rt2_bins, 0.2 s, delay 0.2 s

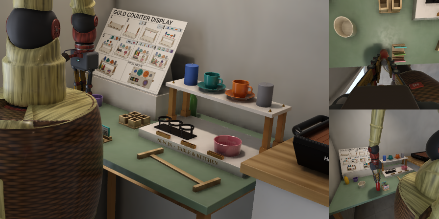R 399 104 90, 0 -1 -100, -27 -96 1, 19. Base. Camera -961 -854 635, 85 41 -32, 45 -89 5

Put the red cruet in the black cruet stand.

0 136 119 150 128 128 128 228 128 128 128
